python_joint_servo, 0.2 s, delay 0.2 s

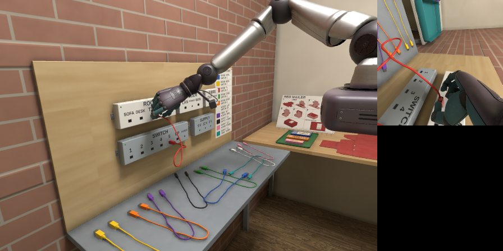R joints 29 63 51 97 -36 -6 -85, 662 174 1119, 75 1 -67, 0 100 0, 14, tips 18 27 107, 17 67 108, 7 44 74, -10 41 64, -22 40 58. Torso joints 908. Base. Camera 79 723 1278, 61 -76 -24, -79 -62 -4
arm.servo_j([0.500, 1.100, 0.892, 1.696, -0.625, -0.111, -1.486])
arm.gripper.move(0.014)
arm.move_thumb(0.018, 0.027, 0.107)
arm.move_index(0.017, 0.067, 0.108)
arm.move_middle(0.007, 0.044, 0.074)
arm.move_ring(-0.010, 0.041, 0.064)
arm.move_little(-0.022, 0.040, 0.058)
torso.move(0.908)
base.move(0.000, 0.000, 0.000)

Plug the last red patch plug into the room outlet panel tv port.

arm.servo_j([0.499, 1.102, 0.889, 1.696, -0.626, -0.113, -1.487])
arm.gripper.move(0.006)
arm.move_thumb(0.018, 0.032, 0.107)
arm.move_index(0.018, 0.062, 0.108)
arm.move_ring(-0.010, 0.040, 0.065)
arm.move_little(-0.021, 0.040, 0.059)
